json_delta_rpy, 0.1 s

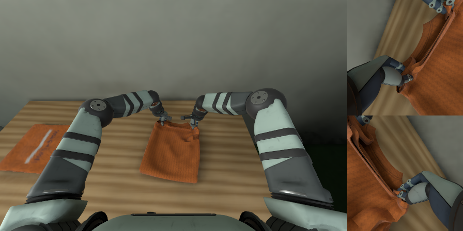R 556 -116 31, -35 1 -94, 94 -2 -35, 0, tips 12 30 104, 18 40 105, 3 41 106, -11 39 102. L 575 66 34, -32 12 -94, -87 34 34, 0, tips 14 -34 105, 18 -47 106, 4 -46 105, -11 -41 102. Base. Head 0 52. Camera 132 0 687, 61 0 -79, 0 -100 0

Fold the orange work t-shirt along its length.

{"right": {"position": {"x": 1.6, "y": 0.0, "z": -0.3}, "thumb": {"thumb_x": -0.5, "thumb_y": -3.3, "thumb_z": 2.9}, "index": {"index_x": 0.4, "index_y": 3.3, "index_z": 2.1}, "middle": {"middle_x": -0.1, "middle_y": 2.8, "middle_z": 1.1}, "ring": {"ring_x": -0.5, "ring_y": 1.3, "ring_z": 0.1}}, "left": {"position": {"x": 1.2, "y": -0.1, "z": -0.4}, "thumb": {"thumb_x": -0.5, "thumb_y": 2.9, "thumb_z": 1.2}, "index": {"index_x": 0.0, "index_y": -2.3, "index_z": 0.6}, "middle": {"middle_x": -0.5, "middle_y": -2.2, "middle_z": 0.6}, "ring": {"ring_x": -0.3, "ring_y": -1.8, "ring_z": 0.8}}}
